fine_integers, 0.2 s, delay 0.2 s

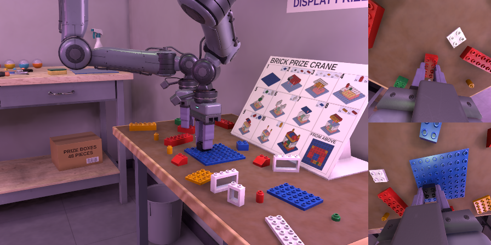R 376 39 30, 0 0 -100, 28 -96 0, 30. L 370 256 31, 0 0 -100, -67 -74 0, 24. Base. Camera 148 -866 332, 18 95 -25, 98 -18 1
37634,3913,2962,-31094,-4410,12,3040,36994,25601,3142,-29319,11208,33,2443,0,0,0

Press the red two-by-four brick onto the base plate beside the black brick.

37619,4107,2861,-31106,-4413,-4,2232,36997,25594,3131,-29313,11195,18,1455,-2,5,0
